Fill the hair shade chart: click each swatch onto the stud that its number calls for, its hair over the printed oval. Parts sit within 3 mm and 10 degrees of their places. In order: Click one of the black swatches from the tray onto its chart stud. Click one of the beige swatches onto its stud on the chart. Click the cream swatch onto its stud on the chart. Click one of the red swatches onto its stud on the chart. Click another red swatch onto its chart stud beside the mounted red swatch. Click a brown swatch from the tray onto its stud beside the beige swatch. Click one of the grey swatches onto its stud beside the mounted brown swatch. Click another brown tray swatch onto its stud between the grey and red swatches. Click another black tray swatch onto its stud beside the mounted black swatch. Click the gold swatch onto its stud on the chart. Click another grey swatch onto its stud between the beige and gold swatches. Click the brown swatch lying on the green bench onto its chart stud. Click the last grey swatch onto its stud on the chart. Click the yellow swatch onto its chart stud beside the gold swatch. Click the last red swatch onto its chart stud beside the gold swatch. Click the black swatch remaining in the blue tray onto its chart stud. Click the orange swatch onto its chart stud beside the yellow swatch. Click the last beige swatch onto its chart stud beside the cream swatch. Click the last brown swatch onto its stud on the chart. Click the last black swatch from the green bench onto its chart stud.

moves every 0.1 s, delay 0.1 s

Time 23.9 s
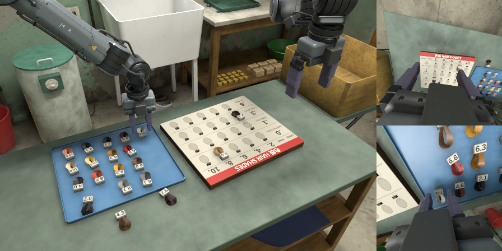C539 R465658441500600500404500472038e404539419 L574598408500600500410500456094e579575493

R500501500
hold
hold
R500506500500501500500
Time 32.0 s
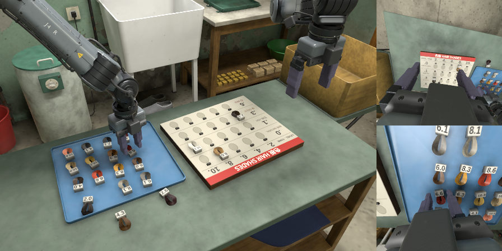C539 R459658419500600500423500436038e404533412 L574598408500600500410500456094e579575493

hold
hold
R500506500
R500512500
R500514500
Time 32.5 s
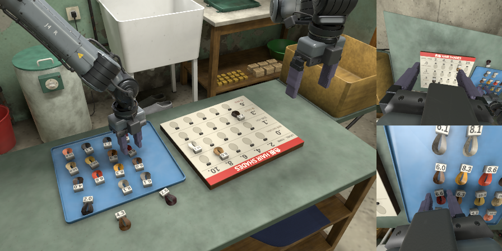C539 R459659419500600500423500436038e404534412 L574598408500600500410500456094e579575493

R500512500
R500506500
hold
hold
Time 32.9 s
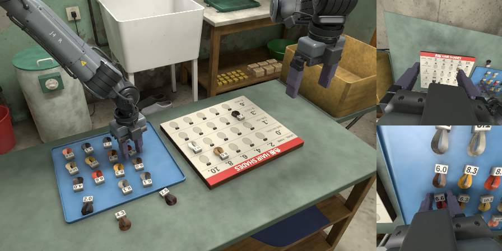C539 R460664419500600500423500436038e406537413 L574598408500600500410500456094e579575493

R500500500500500500462
hold
hold
hold
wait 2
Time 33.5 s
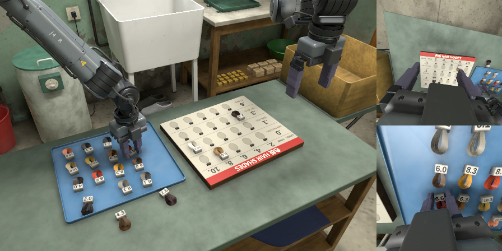C539 R459664419500600500423500436024e406537413 L574598408500600500410500456094e579575493

hold
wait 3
R500492500
R501482501
R509476506500501501500
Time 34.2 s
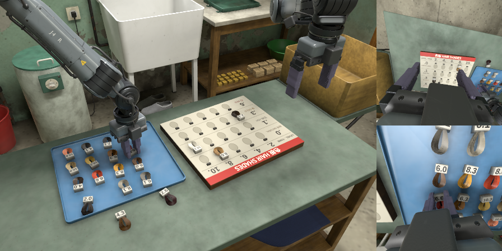C539 R460663419501600500423500436023e406536413 L574598408500600500410500456094e579575493

R520475513500503500500
R532479521500503500500
R539484527500503500500
R544489530500503500500e519527504
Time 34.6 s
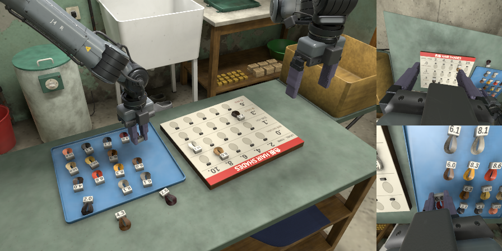C539 R467652425500600500421500439023e405535413 L574598408500600500410500456094e579575493

R544492531500503500500e524531506
R544495530500503500500e527534511
R544497531501504500500e530536516
R545499531501504500500
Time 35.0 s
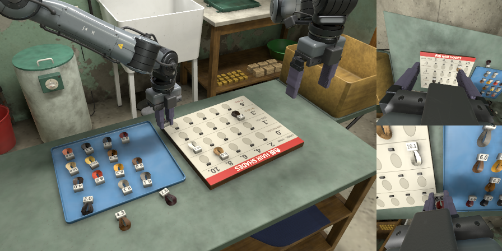C539 R487649438500600500418500442023e414548416 L574598408500600500410500456094e579575493

R544501529500503500500
R542503529500503500500
R539505527500503500500
R532508523500502500500
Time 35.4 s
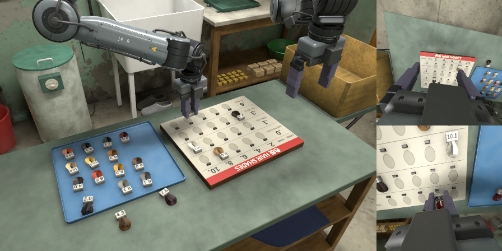C539 R506649452500600500415500447023e429563426 L574598408500600500410500456094e579575492

R524511516500502500500
R512512508e518505495
R503511502
R500506499
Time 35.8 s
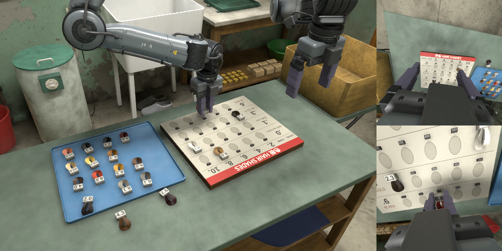C539 R517653459500600500414500449023e440569429 L574598408500600500410500456094e579575492

hold
hold
hold
R499504499
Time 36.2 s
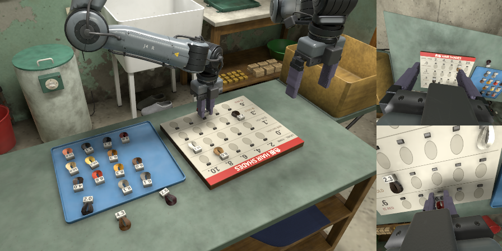C539 R517655459500600500414500449023e441569428 L574598408500600500410500456094e579575493

R499508500
R500508500
R500506500
R498508500
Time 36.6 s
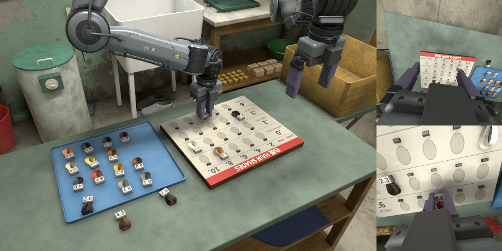C539 R517657459500600500414500449023e442569427 L574598408500600500410500456094e579575493

R496511500
R495511499
R493514498
R492515498
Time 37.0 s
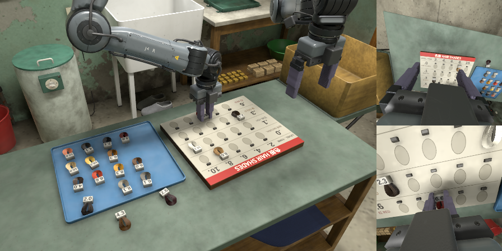C539 R517659459501600500414501449023e442568426 L574598408500600500410500456094e579575493

hold
R495511499
R497505499
R499502500
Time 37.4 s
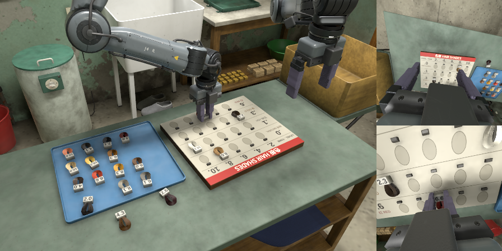C539 R517659459502600501414502449023e442568425 L575599408500600500410500456094e579575493

R500499500
hold
hold
R501499500500500501515
hold
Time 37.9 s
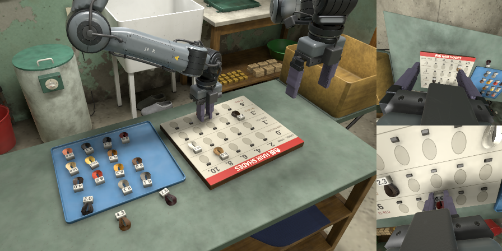C539 R517659459501600500414501449023e442569426 L574598408500600500410500456094e579575492

hold
hold
R499499500
R499492500
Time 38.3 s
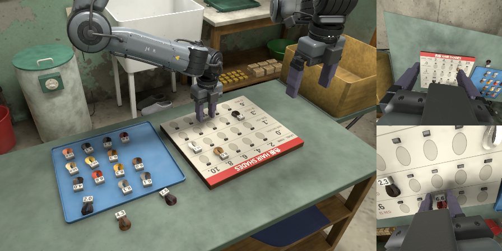C539 R517659459501600500414501449038e442569427 L574598408500600500410500456094e579575492

R497484499
R485483495500501500500e482493499
R471485490499503500500
R460490484499503500500
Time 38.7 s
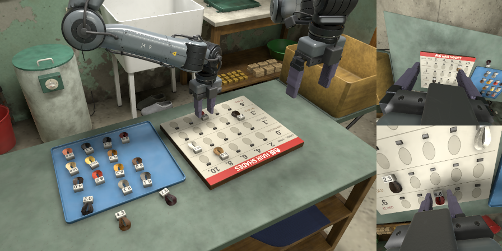C539 R514653458500600500413500450038e438568428 L575598408500600500410500456094e579575493

R454494483500503500500
R451497481500504500500
R451498482500504500500
R451500482500503500500e469464482
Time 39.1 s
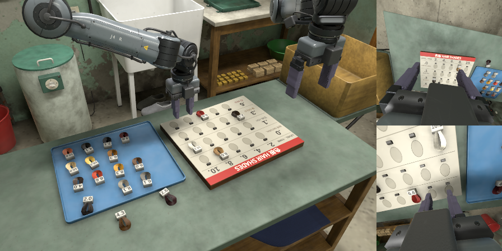C539 R495650451500600500411500455038e422556420 L574598408500600500410500456094e579575493

R451501482500503500500e471464485
R452502481500504500500
R452504482500504500500
R453507483500503500500
